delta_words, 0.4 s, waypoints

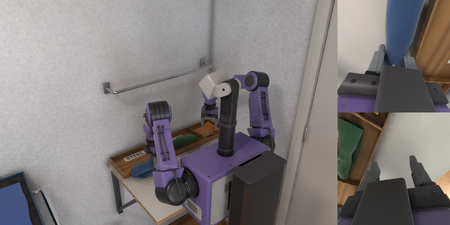R 215 850 1484, 0 100 0, 97 0 -26, 66. L -105 921 1236, 0 100 -1, -50 1 86, 39. Base. Camera 1001, -1 45 89, 100 3 0

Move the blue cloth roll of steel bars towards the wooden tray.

R up 1 L left 32 up 6 away 46 ccw 5 close 10 B500500500
